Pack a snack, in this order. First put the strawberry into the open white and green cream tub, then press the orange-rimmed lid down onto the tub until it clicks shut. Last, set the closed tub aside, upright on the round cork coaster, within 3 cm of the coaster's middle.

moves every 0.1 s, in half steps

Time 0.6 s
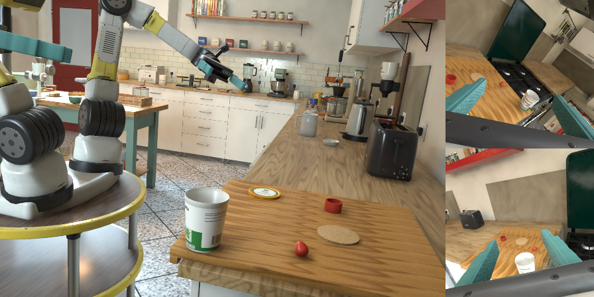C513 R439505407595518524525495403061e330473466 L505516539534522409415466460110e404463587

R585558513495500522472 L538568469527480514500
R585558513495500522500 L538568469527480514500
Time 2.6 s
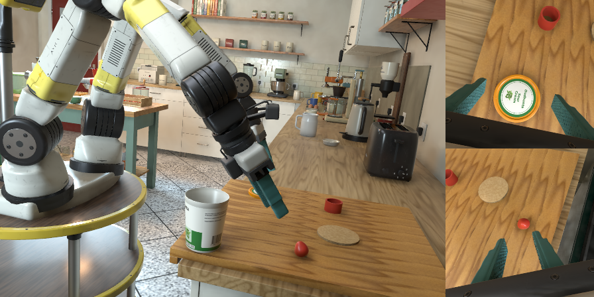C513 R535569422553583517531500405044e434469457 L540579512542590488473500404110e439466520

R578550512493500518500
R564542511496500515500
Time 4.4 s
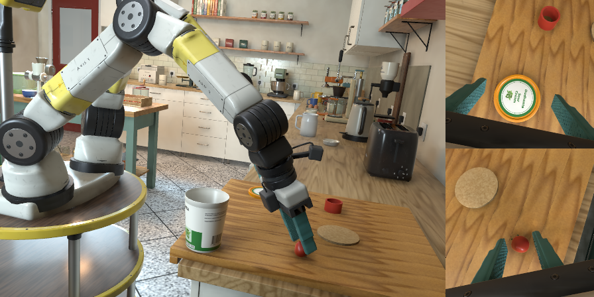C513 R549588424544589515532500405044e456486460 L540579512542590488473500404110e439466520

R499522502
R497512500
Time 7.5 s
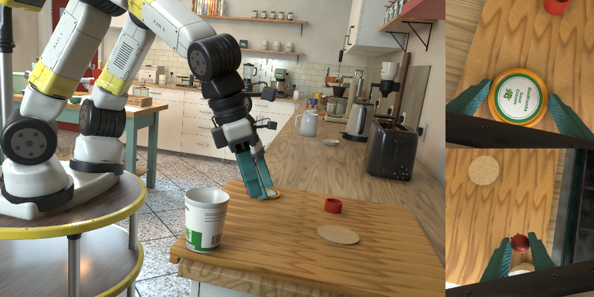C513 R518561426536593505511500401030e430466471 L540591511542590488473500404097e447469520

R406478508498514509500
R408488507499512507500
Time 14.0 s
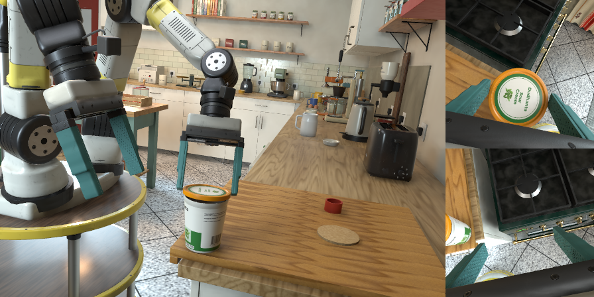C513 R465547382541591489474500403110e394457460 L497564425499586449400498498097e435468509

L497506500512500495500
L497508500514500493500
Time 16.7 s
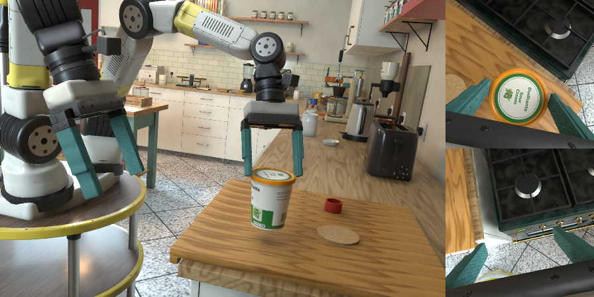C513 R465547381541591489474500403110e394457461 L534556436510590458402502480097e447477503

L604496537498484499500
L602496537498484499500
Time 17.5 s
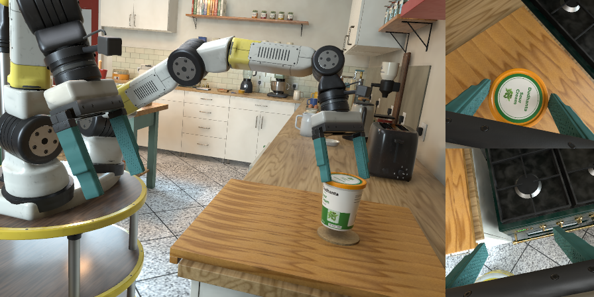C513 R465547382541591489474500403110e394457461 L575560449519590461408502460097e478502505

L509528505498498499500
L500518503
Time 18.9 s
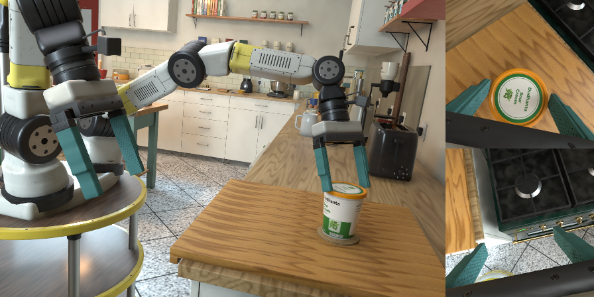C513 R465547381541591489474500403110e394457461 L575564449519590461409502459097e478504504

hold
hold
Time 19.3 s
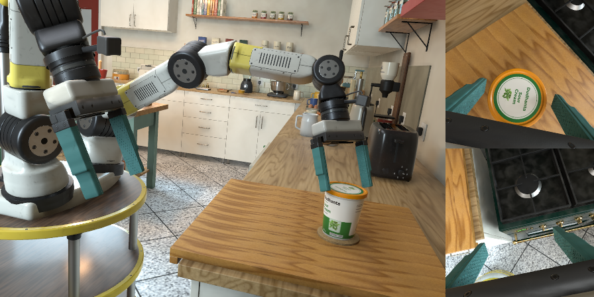C513 R465547382541591489474500403110e394457461 L575564449519590461409502459110e478504504

L494480511
L490456518
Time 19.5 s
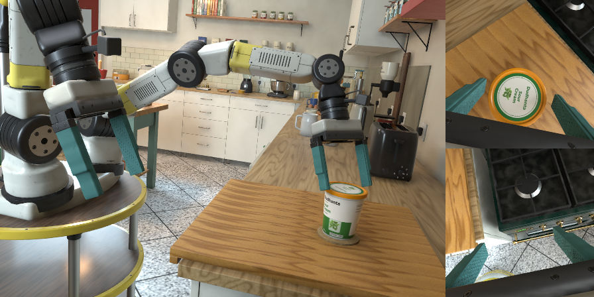C513 R465547381541591489474500403110e394457461 L575562450519590461409502459110e478503505

L483436533
L475426547
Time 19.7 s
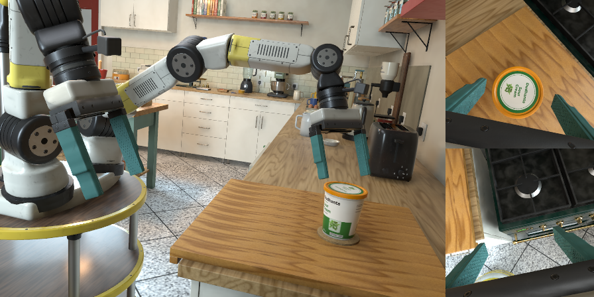C513 R465547381541591489474500403110e394457461 L574555453519590461409502459110e476499507

L471426554
L471434557
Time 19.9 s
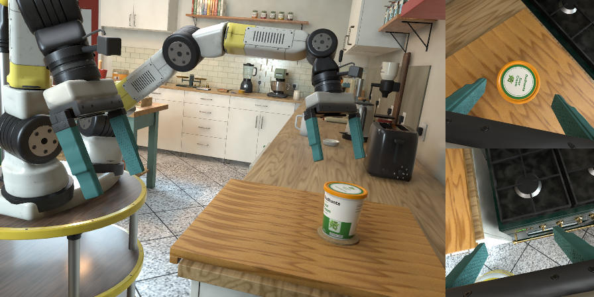C513 R465547382541591489474500403110e394457461 L571547458519590461409502459110e472492510

L477450546
L485466531
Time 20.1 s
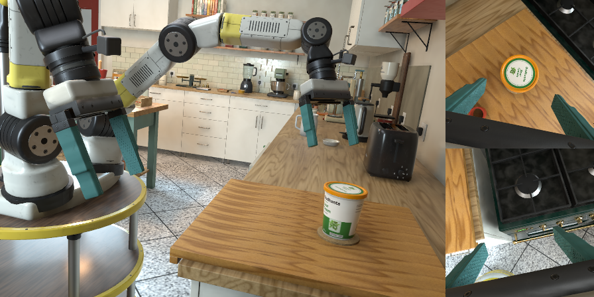C513 R465547382541591489474500403110e394457461 L568541464519590461409502459110e470488513

L492484516
L495494506
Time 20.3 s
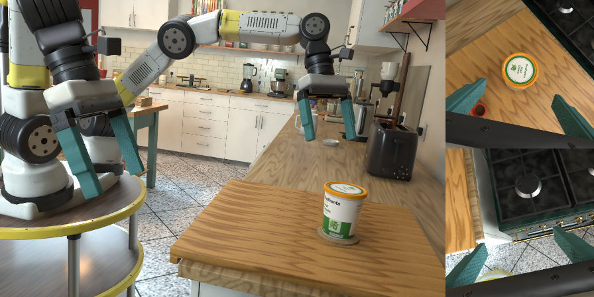C513 R465547382541591489474500403110e394457460 L567539465519590461409502459110e469486514

hold
hold
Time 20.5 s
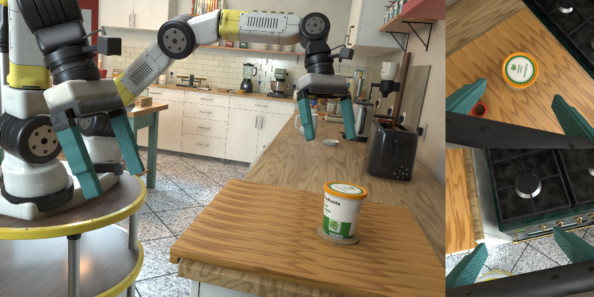C513 R465547382541591489474500403110e394457461 L567539465519590461409502459110e469486514

hold
hold
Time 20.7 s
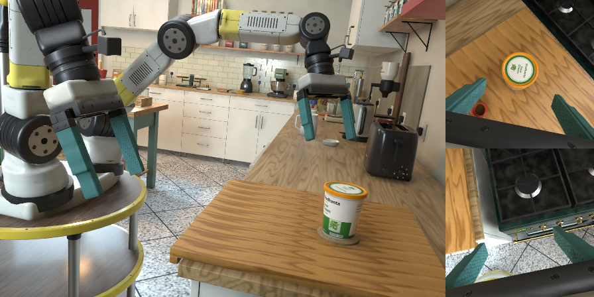C513 R465547382541591489474500403110e394457461 L567539465519590461409502459110e469486514

L497498503
hold
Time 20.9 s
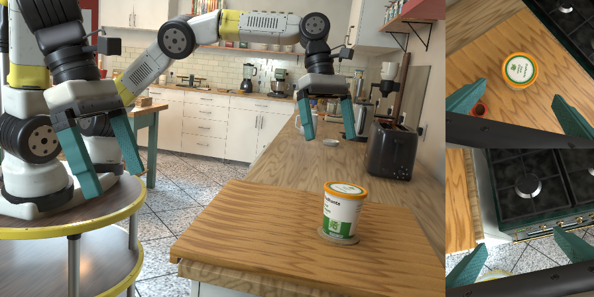C513 R465547382541591489474500403110e394457461 L567539465519590461409502459110e469486514

hold
hold
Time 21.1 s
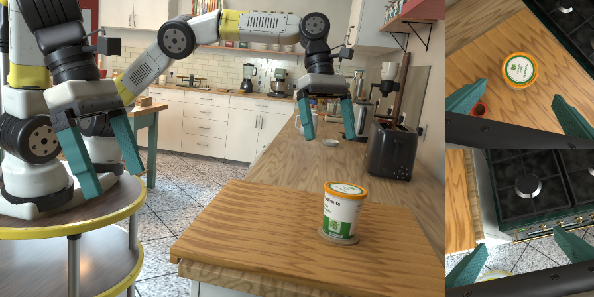C513 R465547382541591489474500403110e394457461 L567539466519590461409502459110e469486514

done
